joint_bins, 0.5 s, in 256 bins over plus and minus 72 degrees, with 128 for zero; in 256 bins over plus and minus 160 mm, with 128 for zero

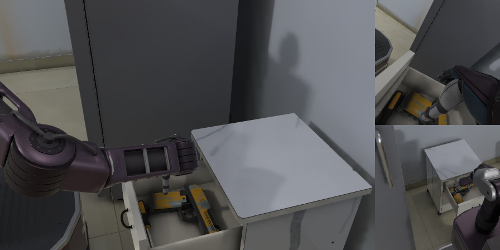R joints 50 51 -71 73 -58 57 102, 477 -192 113, -6 20 -98, 22 96 18, 78, tips 13 -6 104, 18 84 105, 4 85 105, -10 85 102, -23 83 88. Torso joints 307. Camera 321 -865 708, 25 80 -55, 96 -30 1

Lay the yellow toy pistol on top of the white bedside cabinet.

132 120 123 118 122 133 129 248 128 128 128 128 128 128 128 128 128 128 128 128 128 128 128 128
